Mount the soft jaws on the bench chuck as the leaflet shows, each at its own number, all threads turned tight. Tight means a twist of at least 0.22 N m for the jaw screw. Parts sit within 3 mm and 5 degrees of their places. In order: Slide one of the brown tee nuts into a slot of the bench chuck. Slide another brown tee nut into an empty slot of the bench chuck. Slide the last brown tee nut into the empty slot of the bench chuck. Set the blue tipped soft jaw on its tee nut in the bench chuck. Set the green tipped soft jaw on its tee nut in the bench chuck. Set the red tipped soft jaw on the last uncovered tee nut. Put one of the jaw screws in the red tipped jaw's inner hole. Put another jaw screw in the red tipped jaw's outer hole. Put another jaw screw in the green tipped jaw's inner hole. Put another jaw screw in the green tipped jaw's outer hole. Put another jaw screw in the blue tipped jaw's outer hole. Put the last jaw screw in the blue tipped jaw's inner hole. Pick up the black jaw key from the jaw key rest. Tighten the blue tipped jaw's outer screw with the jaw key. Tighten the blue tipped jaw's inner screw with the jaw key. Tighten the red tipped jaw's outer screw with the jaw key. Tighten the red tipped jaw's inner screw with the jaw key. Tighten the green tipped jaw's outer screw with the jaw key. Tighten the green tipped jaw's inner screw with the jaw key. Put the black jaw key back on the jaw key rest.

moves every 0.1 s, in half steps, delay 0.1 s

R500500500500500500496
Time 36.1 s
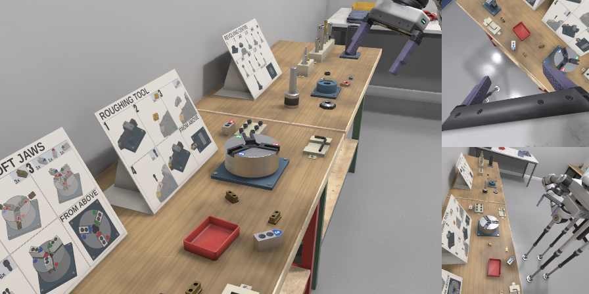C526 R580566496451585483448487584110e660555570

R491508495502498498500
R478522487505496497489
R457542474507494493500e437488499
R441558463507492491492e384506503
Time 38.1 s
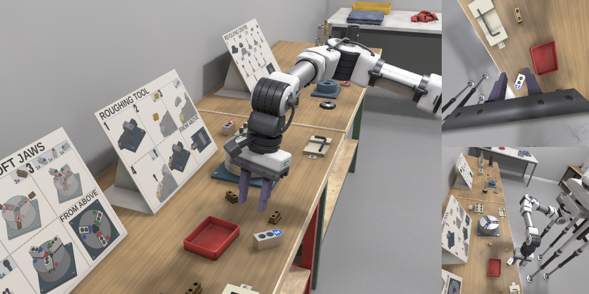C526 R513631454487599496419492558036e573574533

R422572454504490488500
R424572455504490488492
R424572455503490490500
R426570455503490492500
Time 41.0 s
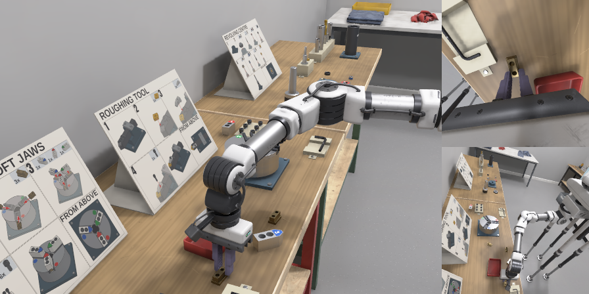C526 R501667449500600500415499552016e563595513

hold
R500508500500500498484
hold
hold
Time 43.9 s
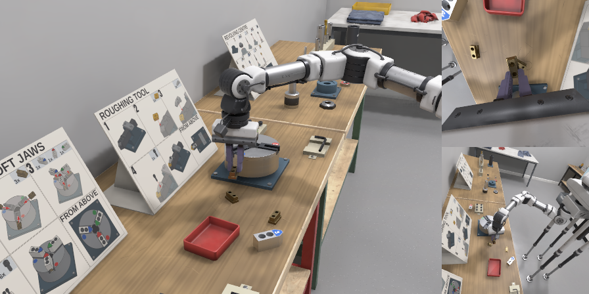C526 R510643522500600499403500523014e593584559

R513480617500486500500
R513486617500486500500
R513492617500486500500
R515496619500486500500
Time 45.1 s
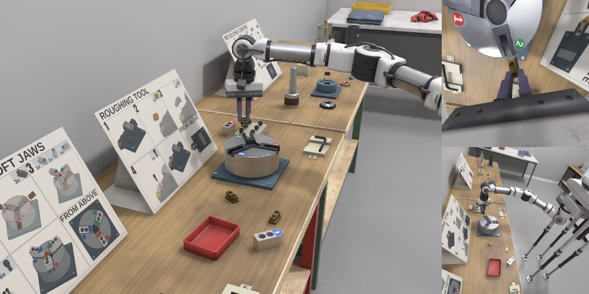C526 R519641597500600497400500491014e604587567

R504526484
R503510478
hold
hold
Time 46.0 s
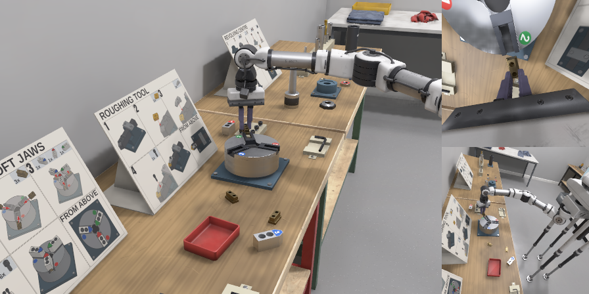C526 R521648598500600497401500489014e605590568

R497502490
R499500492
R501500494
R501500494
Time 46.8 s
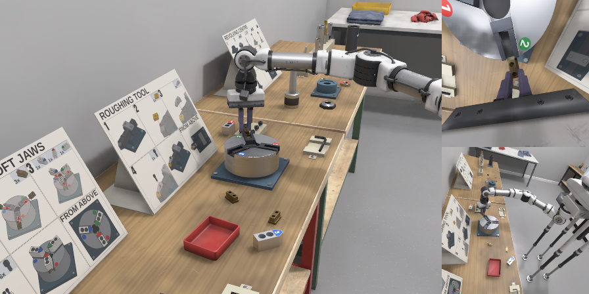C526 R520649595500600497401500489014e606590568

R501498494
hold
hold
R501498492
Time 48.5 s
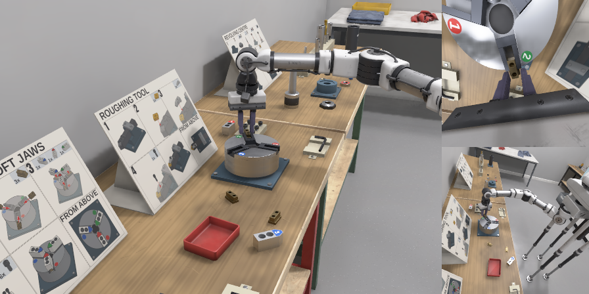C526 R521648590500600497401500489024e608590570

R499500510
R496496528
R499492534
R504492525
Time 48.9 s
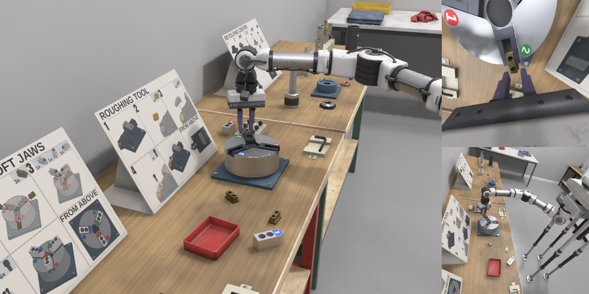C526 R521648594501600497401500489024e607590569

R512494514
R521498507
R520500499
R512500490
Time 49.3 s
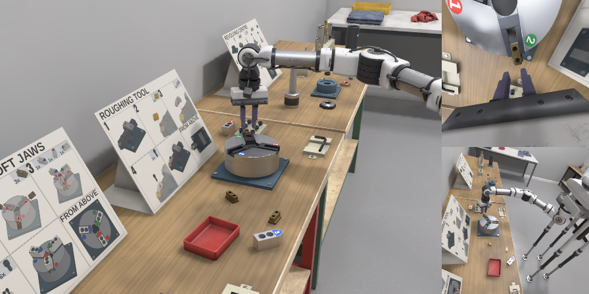C526 R524647597501600497401500489024e609589570

R505500480
R502500474
R504500474
R503498476
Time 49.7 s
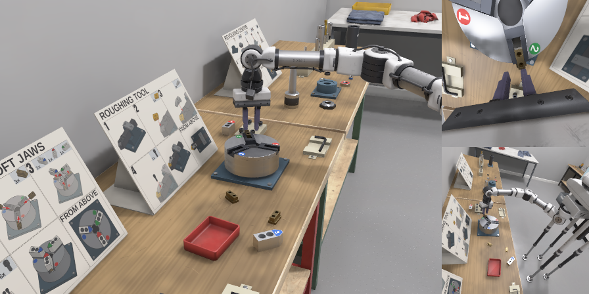C526 R525647592500600497401500489024e612589571

R503498480
R500500484
R499502490
R501500496
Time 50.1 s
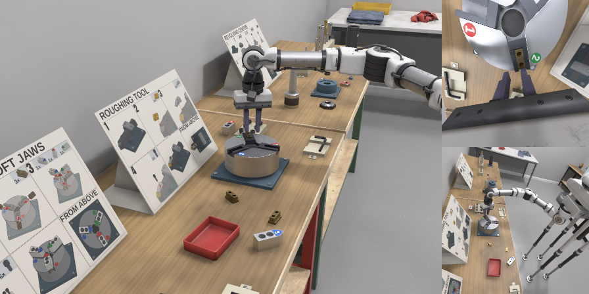C526 R525647588500600497401500489024e614588572

hold
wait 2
R496480499500522500500
R493462495500550500497
R487466464500574498500
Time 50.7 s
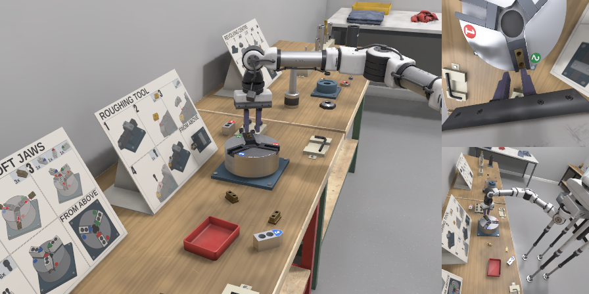C526 R525645588500600497400500495024e614588572

R482482427500590498500
R479494406500598498500
R480498402500600498500
R480500402500600498500
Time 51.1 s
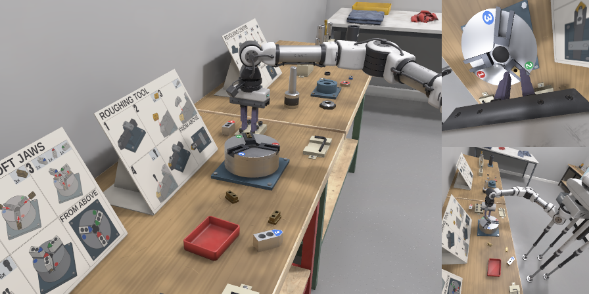C526 R522640575500600498416501555021e612583571

R478500402500600498500
R478500402500600498500
R478500402500598498500
R480508404500598500500
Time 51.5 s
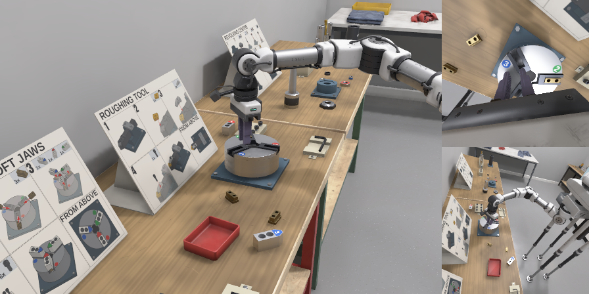C526 R517640554500600499475501597021e606580567

R481520406500600500500
R482538413500600500500
R481554420500598500500
R484562429500588500500e461524476
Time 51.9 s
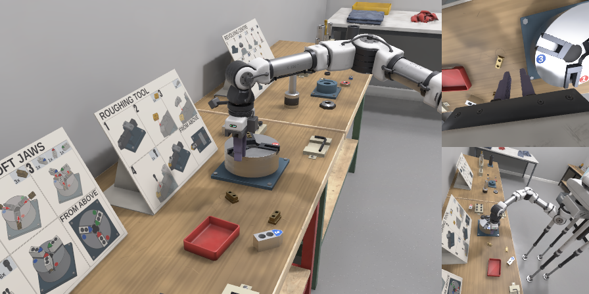C526 R513645534500600500546500589021e598578562

R487562439500570500500
R492558460500542500500
R496548483
R501528496
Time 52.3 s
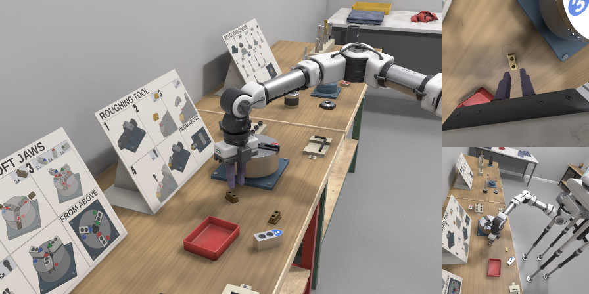C526 R510658521500600500583500556021e591583557

R500508500
hold
hold
R500512500500500500497
R500522500500500500496
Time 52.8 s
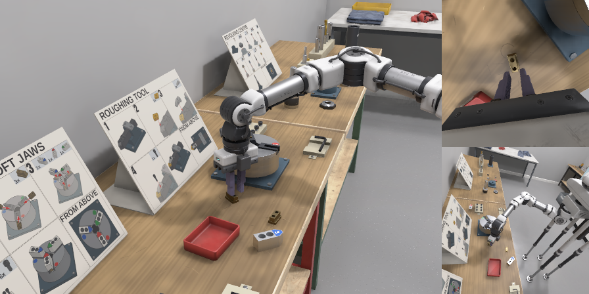C526 R510661521500600500584500555021e591585557

R500526500
R500522500
R500518500
R498514500
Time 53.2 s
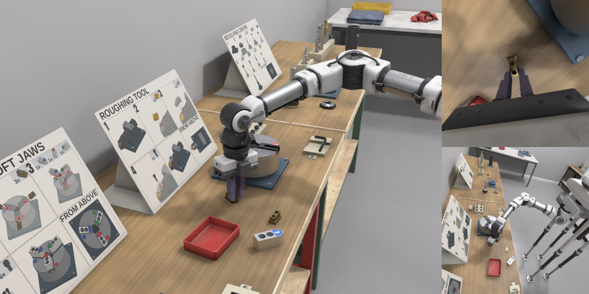C526 R510666521500600500584500555017e590588557

R498510500
hold
hold
R500508500500500500484
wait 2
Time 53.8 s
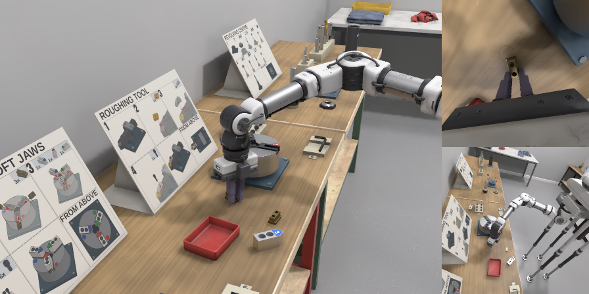C526 R510667521500600500584500555017e590588557

hold
hold
hold
R500500500
R500486498
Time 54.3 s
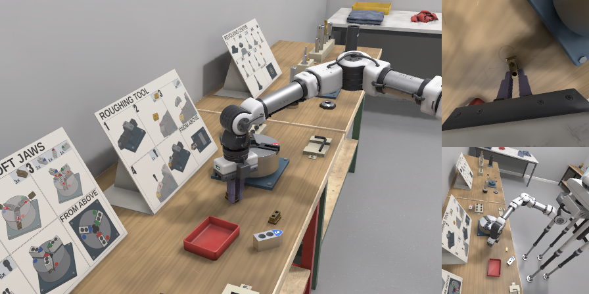C526 R510667521500600500584500555014e590588557

R500472498
R500466500
R500474502
hold
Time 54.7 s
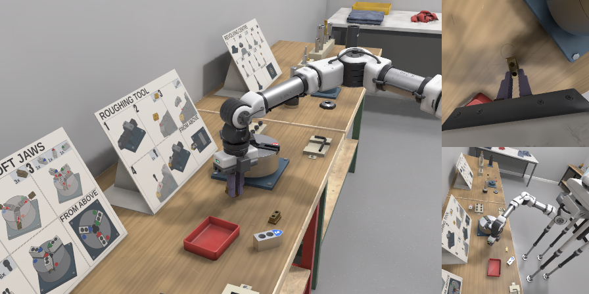C526 R510662521500600500584500555014e590586557

R500498500
hold
hold
R492492511500524500500
R484484524500552500500
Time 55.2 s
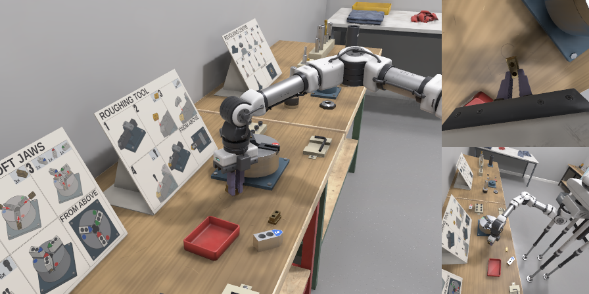C526 R510661521500600500585500553014e590585557

R476476537500576500500
R469472546500590498500
R466470552502598498500
R466468554502600498500
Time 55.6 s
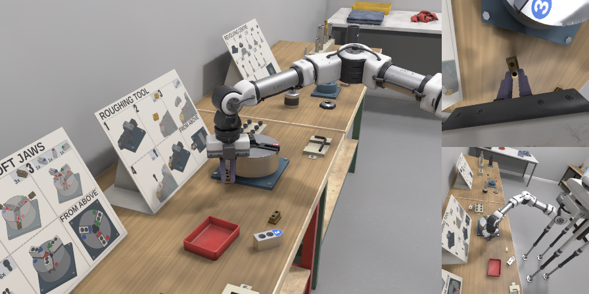C526 R504656530501600500600499497014e589583555

R466466554502598500500
R466468552504594501500
R475476547504578501500
R488484539502556500500
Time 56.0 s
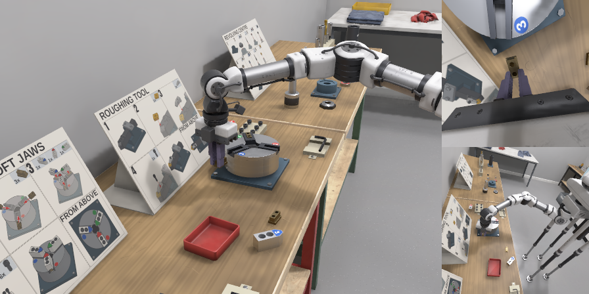C526 R497649541502600501574500432014e585580551

R505494533500528500500
R518500529500508500500
R516502518
hold
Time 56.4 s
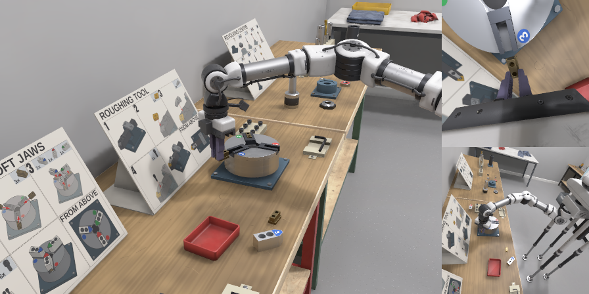C526 R499648548502600501560500420014e586579552

hold
hold
R504500503
R506500503500502500500
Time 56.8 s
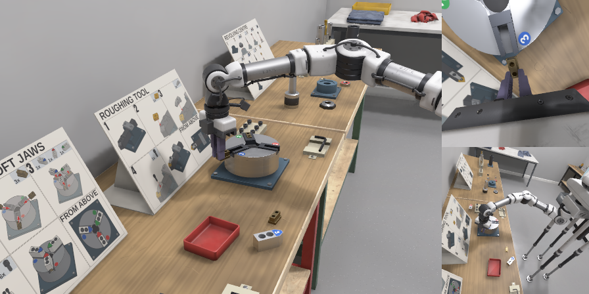C526 R499648548502600501560500420014e587579553

R505498505
R505498505
R506500503
R504500503
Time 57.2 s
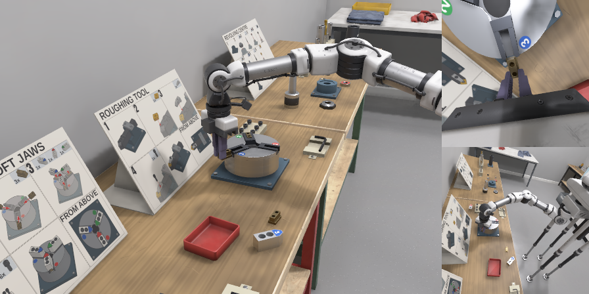C526 R500648549502600501559500419014e588579554

R502502502
R502504502
R506502503
R507500505
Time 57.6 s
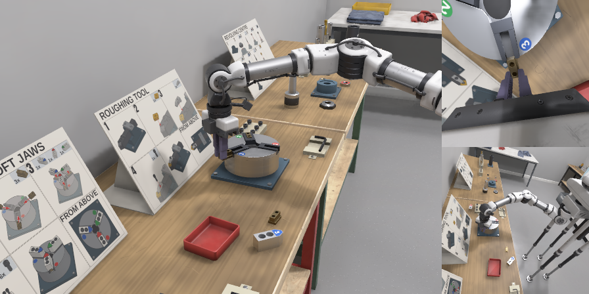C526 R500649549502600501559500420014e589579554

R505500505
hold
hold
R507500505
R515498510
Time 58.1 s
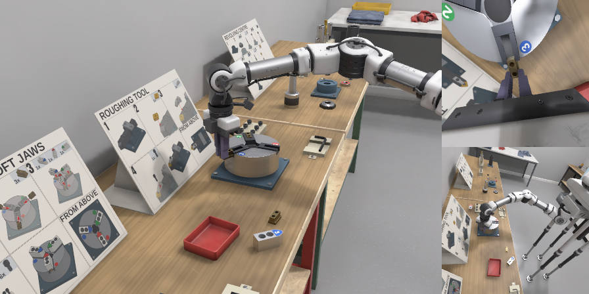C526 R501649550502600501559500419014e589579555

R516498512
R511498508
R507498505
hold
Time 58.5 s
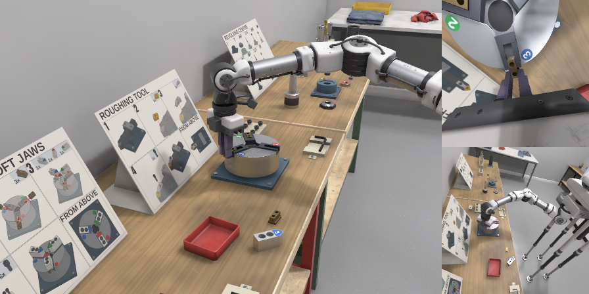C526 R504649552502600501559500419014e592578557

hold
hold
R500500500500500500510
hold
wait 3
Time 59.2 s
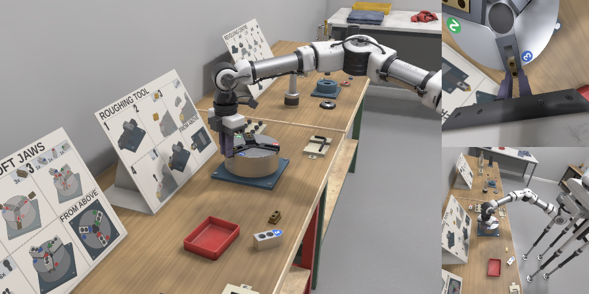C526 R505649552502600501559500419014e593578557

hold
R493498495
R480494485
R477492478
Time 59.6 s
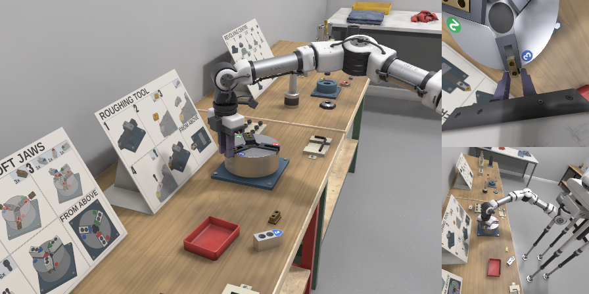C526 R504648552502600501559500419024e592578557

R487492480
R501494482
R511498481
R516500488
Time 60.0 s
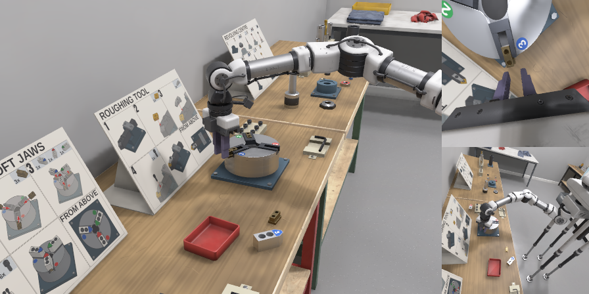C526 R501647548502600501559500419024e589578554

R516500500
R517500510
R518500515
R518500515
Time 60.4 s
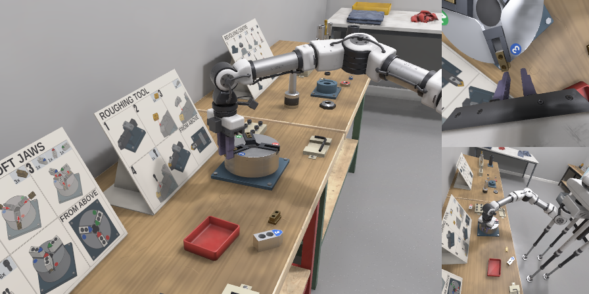C526 R505647547502600501559500419024e592576557

R516500512
R514500512
R513500508
R507500505
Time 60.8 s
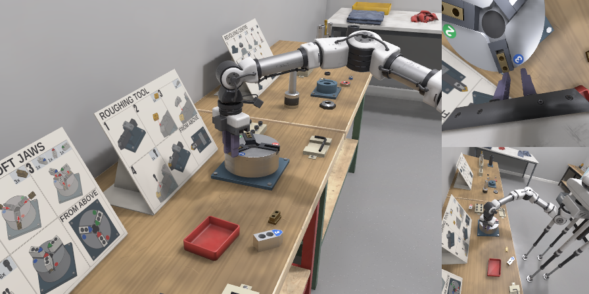C526 R508647550502600501559500419024e596575559

R504500503
hold
hold
R496490497496476501500
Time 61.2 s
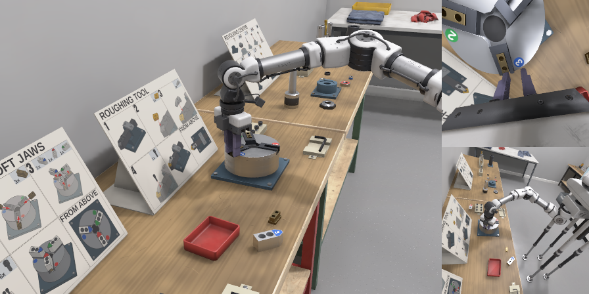C526 R509647550502600501559500420024e597575560

R493478491491448505500
R495474481489424508500
R502476474486410512497
R515480466486404516500
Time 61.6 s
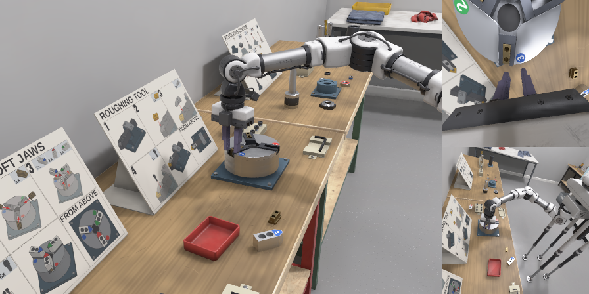C526 R508643547498600494587499451024e598576561

R526486461487402520500e542526532
R531496456490402525500
R533506454490404527500
R533512452492406529500
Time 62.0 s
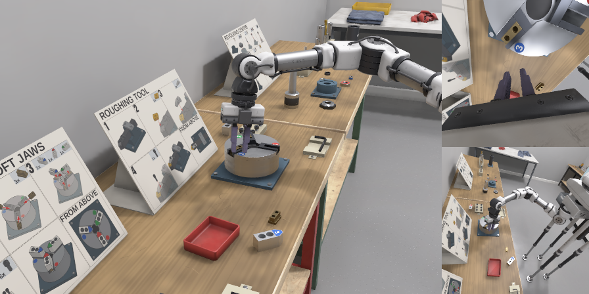C526 R514641539491598482597513521021e606581567

R533516454493406531500
R533518456497406536500
R533520456499406538500
R533520456498408540500
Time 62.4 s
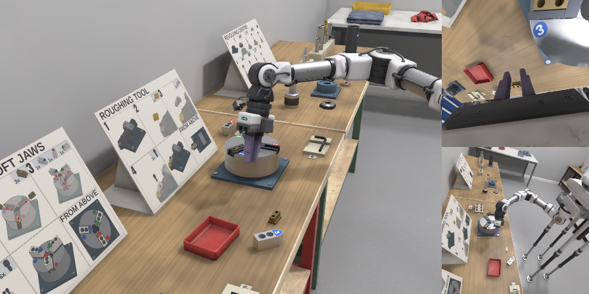C526 R521644529484594469555534576021e615590573

R531520456500410544500
R533520456501412547500
R533520456505414551500
R532520458506416553500
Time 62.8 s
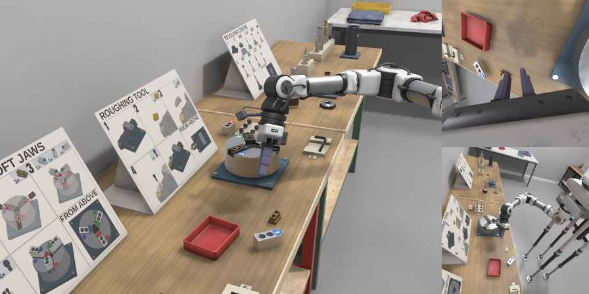C526 R528648519478588457484540590021e624603576

R533520456506416555500
R530520458508418558500
R526520459508426556500e534568489
R520520462506448541500e522554487
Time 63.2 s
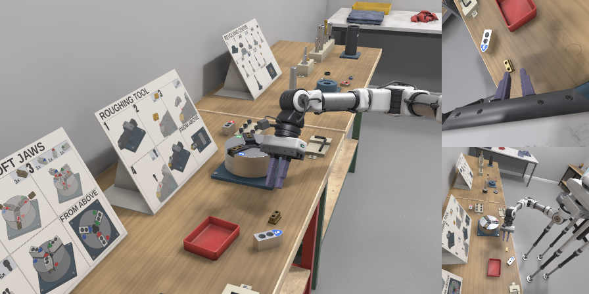C526 R534652510472580447423515562021e632617576

R509524465504470525500e508536489
R499532465503486510500
R492534469
R495520481
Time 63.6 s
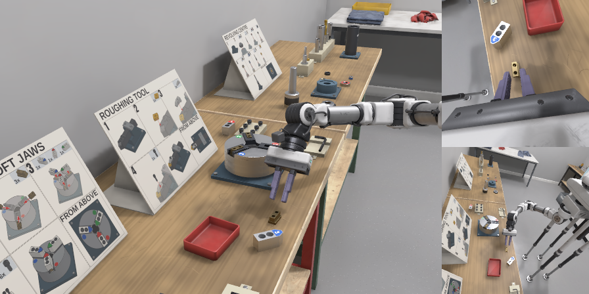C526 R536658502471577443411500545021e635626573

R499506494
R500500500
hold
R500502500500500500497
R500510500500504500500
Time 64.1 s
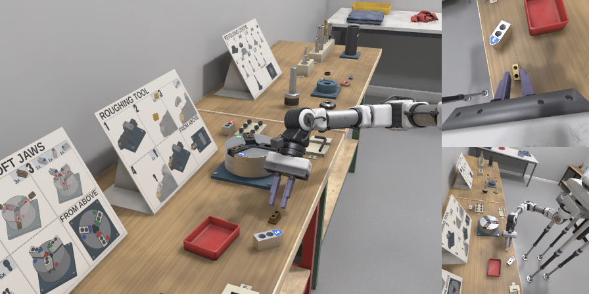C526 R535660501471577443411500546021e633627572

R500520498500508500500
R498526498500508500500
R500524498500506500500
R500520500500504500500
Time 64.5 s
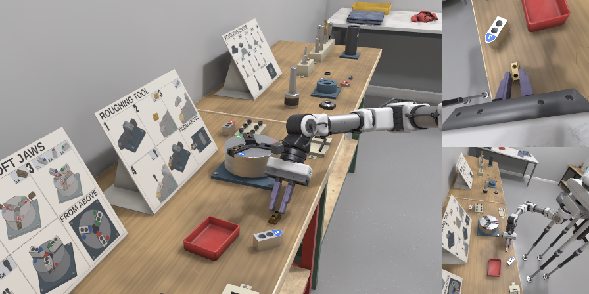C526 R535664500468577444413500550018e634629572

R500516500
R500510500
hold
R500510500502500498483
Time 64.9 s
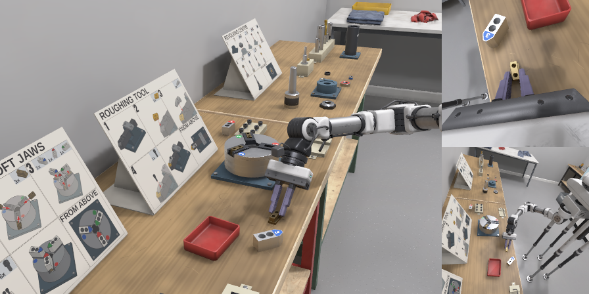C526 R535666500467576444414500551018e635630572

hold
hold
R500510500500500498500
hold
hold
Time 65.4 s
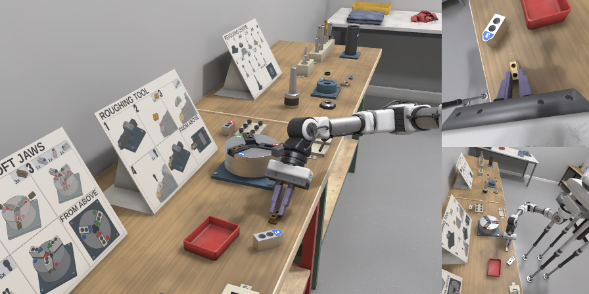C526 R535666500467576444414500551014e635630572

R500504500
R500490500
R500476500
R500466500
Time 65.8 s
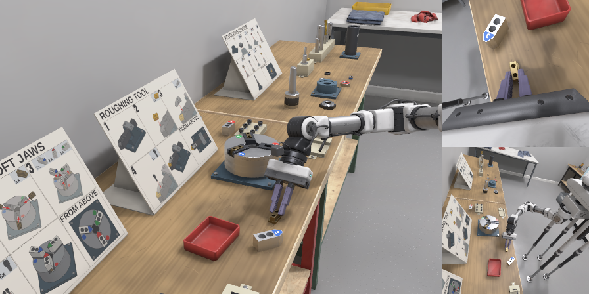C526 R535664500467577445414500551014e635630572

R500474500
hold
R500498500
hold
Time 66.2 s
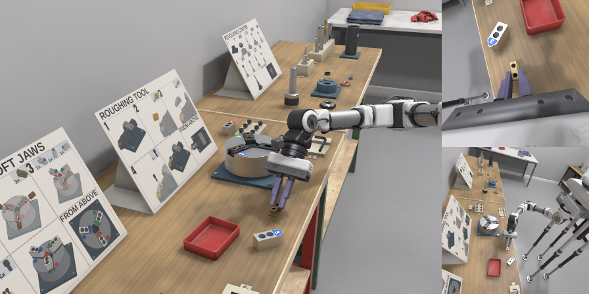C526 R535660500468577445414500551014e634627573

hold
R503492525505518497500
R505486551507540491500
R509478574510556489500e544466518
R513474589510568489500e548468515
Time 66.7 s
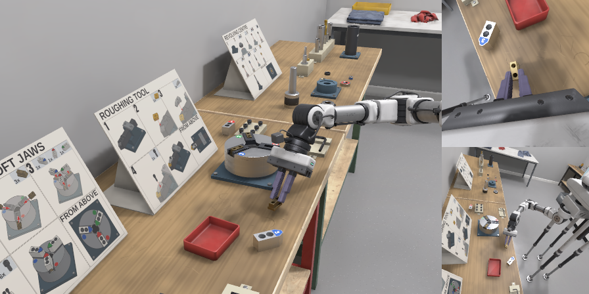C526 R536658508461580454425501566014e637624574

R520474596507574493500
R526474597507574497500
R533474596506574503500
R537474592503576507500
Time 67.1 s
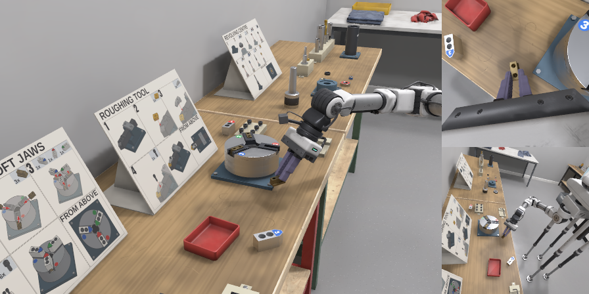C526 R541653528447584484470499595014e650618577

R546476587501576510500
R550478584500572514500
R546482573500560516500
R534488559500548516500
